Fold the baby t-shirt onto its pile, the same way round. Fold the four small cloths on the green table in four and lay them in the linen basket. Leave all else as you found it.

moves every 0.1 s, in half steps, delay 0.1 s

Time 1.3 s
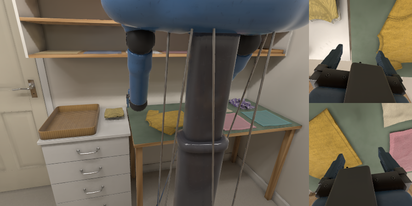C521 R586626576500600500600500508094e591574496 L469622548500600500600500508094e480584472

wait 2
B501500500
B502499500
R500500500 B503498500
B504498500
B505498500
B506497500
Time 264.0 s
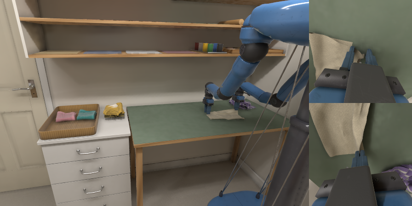C521 R679644591500600499482501598002e707595517 L619653592501600494481507598033e617583517

hold
hold
L500500498500500502496
L501500496
L501500496500500500496
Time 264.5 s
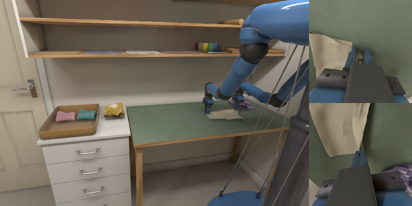C521 R679644591500600499482501598002e707595517 L619653592501600494481507598024e617583516

L501500496
L501500494500500500496
L501500494
L501498494500500500496
L501498494
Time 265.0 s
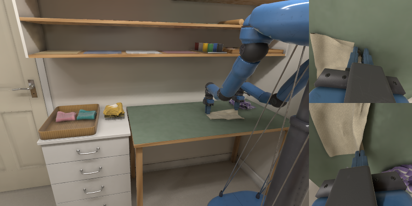C521 R679644591500600499482501598002e707595517 L619653590501600494481506598012e617584515

L501500496498500500497
L501500496
L501498496500500500497
L499500496
L499500496500500500504
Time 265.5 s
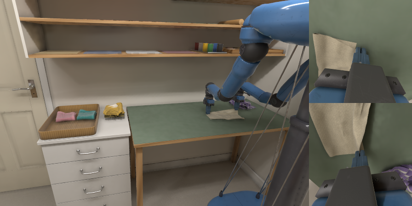C521 R679644591500600499482501598002e707595517 L619653589501600493481507598002e617585514

L500500498500500500495
L502500498
hold
hold
hold
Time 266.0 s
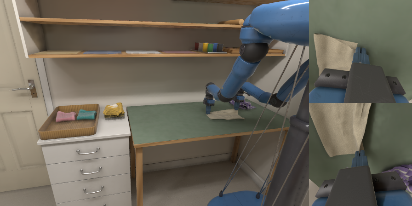C521 R679644591500600499482501598002e707595517 L619653589501600493481507598002e617585513

hold
hold
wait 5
L500492498502500500500
L499482494506500501500
L498474488506500501500
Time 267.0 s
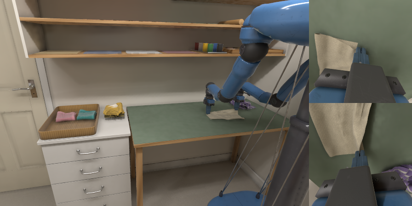C521 R679644591500600499482501598002e707595517 L619652588501600495481505598002e617587511

L500468486506500501500
L502470484504500501500
L502476484504500501500
L502484488
L503490490
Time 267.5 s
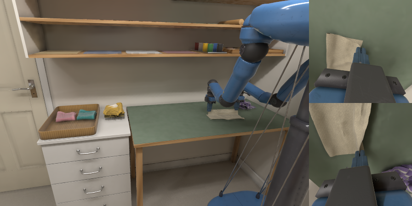C521 R679644591500600499482501598002e707595517 L619645584500600500482500598002e617591505

L501494494
hold
hold
hold
R501490494502500500500 L501490494504500499500
R502478486506500501500 L502482486506500501500
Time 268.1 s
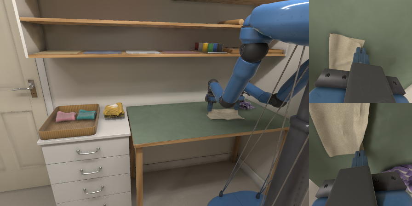C521 R679644591500600499482501598002e707595516 L620644583500600500482500598002e617592503

R503468475508500503500 L502474473506500501500
R503462467508500503500 L503468465508500501500
R505462463510500503500 L505470461510500503500
R505468463510500501500 L507476461508500503500
R505476461510500501500 L507484461508500503500
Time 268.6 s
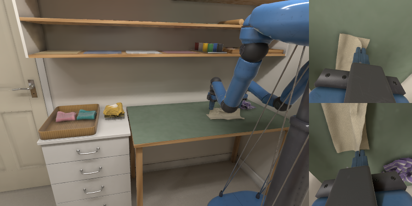C521 R680635583498600508482492598002e711599506 L620636575498600508482491598002e617598491

R507482461510500503500 L507490461508500503500
R506486457510500503500 L506492457508500501500
R507488452508500503500 L508492454508500501500
R509490450508500503500 L507494452508500503500
R509492450510500501500 L507496452508500503500
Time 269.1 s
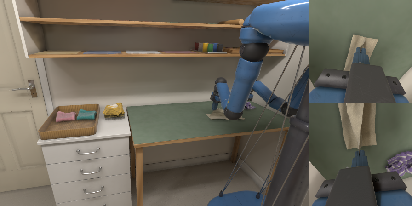C521 R681630571496598518482482597002e716603491 L622633563497599517482483597002e617602476

R507496452510500501500 L508498454508500501500
R507498452510500503500 L508500454506500501500
R507500452 L508504454504500501500
R507504452 L506508457
R505508453502500500500 L506512457
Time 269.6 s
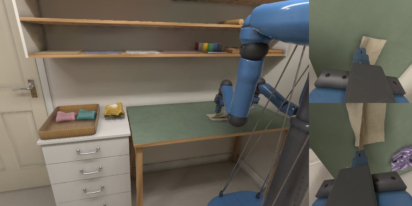C521 R683629557495596526482474595002e724603477 L624634550495597523482477596002e616603461

R506512455 L506516457
R506514459 L507516461502500500500
R505514465 L505516467
R504512471 L505512475
R503508481 L504508483
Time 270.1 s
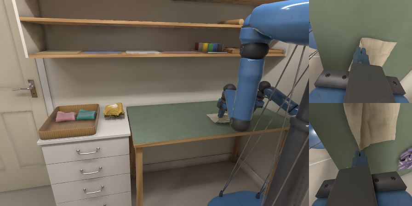C521 R685632546495596527482473595002e730602468 L625637540495597524482476595002e614603451

R501504492
L500502498
hold
hold
hold
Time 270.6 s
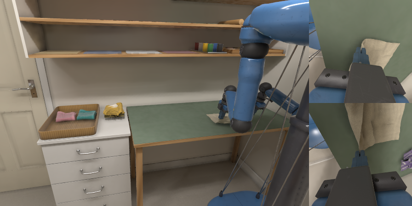C521 R685634544495596527482473595002e732602466 L626639538496597523482476595002e614603448

hold
R501504494 L501504496
R502510488498500500500 L501508492498500500500
R503518479494500499500 L500512488496500499500
R502522473492500499500 L502516486494500499500
R502524473490500499500 L502518484494500499500
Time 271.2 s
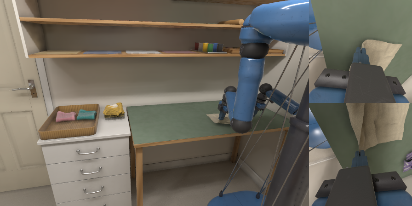C521 R685636541496597524482475595002e733601465 L626640536496597522482478596002e613603447

R503526475490500497500 L500518484494500499500
R503526475490500497500 L500518484494500499500
R502526473490500497500 L502518484494500499500
R503526475492500497500 L502520484494500499500
R503526477492498499500 L502520484494500499500
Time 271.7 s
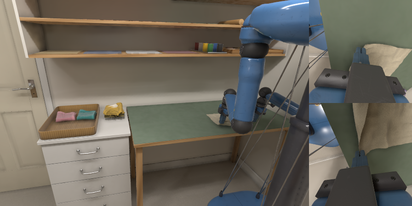C521 R686643534497599515482485597002e735601463 L626645531497599516482484597002e613602445

R503524479492500499500 L502516486494500499500
R501520482492500499500 L501514490496500499500
R500516488494500499500 L501512492496500499500
R501512492496500499500 L501508494498500498512
hold
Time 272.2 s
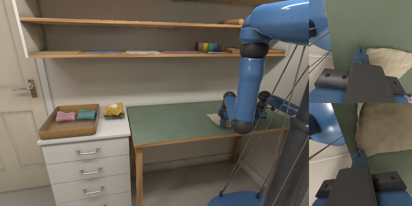C521 R686649529499600508482492598002e736600462 L626650528498599511482489598002e613602444

L500498498500500500522
hold
L500498500
hold
L500498500
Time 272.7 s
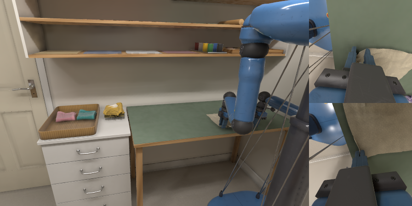C521 R686650528499600507482493598002e736600462 L626650527498599510482489598024e613602444

L499498496
L501500494
L503498492
L503496490
L502494488
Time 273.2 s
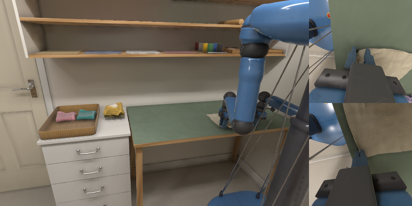C521 R686650528499600507482493598002e736600462 L627650526498599511482489598024e612602443

L502488486
L503478481
L505470477
L505468477
L504470483
